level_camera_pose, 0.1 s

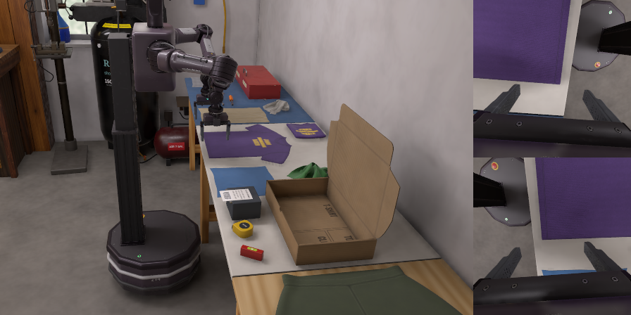R -71 800 1866, -1 100 0, 98 0 22, 110. L -127 801 2156, 0 100 0, -99 0 -17, 110. Base. Camera 902, 2 43 90, 100 -4 0
R482700717499600500598500522110 L468700789500600500401500483110 B500500500

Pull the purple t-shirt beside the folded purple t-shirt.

R481700716500600500598500518110
